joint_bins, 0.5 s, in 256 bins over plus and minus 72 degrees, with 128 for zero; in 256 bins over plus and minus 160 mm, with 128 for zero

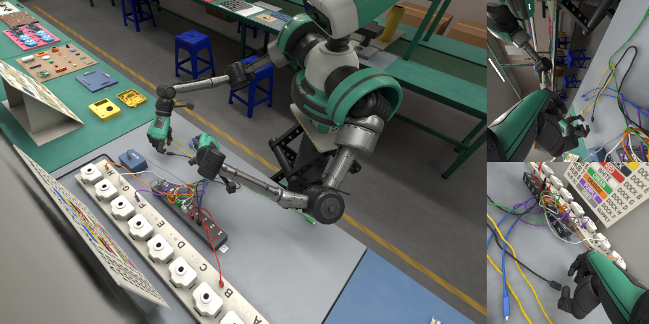R joints 52 20 -37 67 62 -70 -39, 606 -95 34, 0 0 -100, 50 87 0, 11, tips 18 28 106, 18 65 108, 7 44 74, -10 40 66, -21 39 60. L joints 41 34 -24 97 97 -83 -117, 508 87 163, 52 -53 -67, 70 71 -2, 13, tips 18 -27 107, 17 -67 108, 6 -43 74, -10 -40 66, -22 -39 59. Torso joints 273. Base. Camera 561 689 796, -23 -63 -74, -96 28 6

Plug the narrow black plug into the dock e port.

127 125 128 117 131 132 114 30 128 128 128 128 128 128 128 128 128 128 128 128 128 128 128 128 128 128 128 128 128 128 34 128 128 128 128 128 128 128 128 128 128 128 128 128 128 128 128 128 128 128
